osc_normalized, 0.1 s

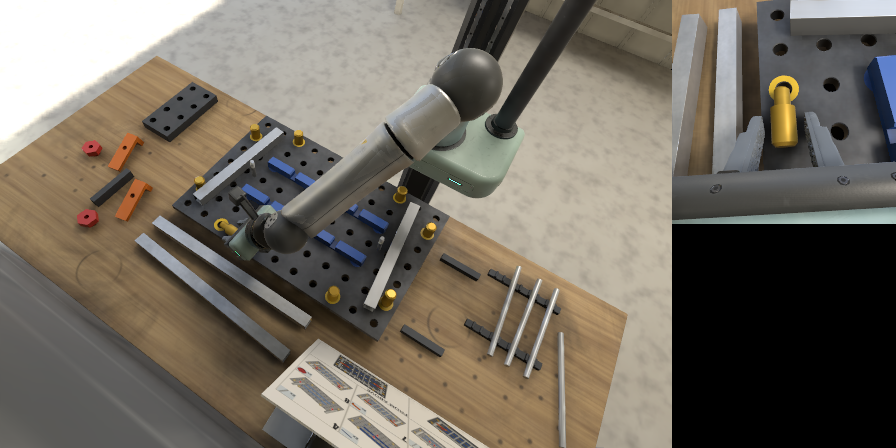R 594 -238 57, -2 -66 -75, -100 3 0, 38. Base. Camera 838 110 807, -45 -21 -87, -52 85 7

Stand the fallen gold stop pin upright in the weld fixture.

[0.000, 0.000, 0.000, 0.000, 0.000, 0.000, 0.32, 0.000, 0.000, 0.000]
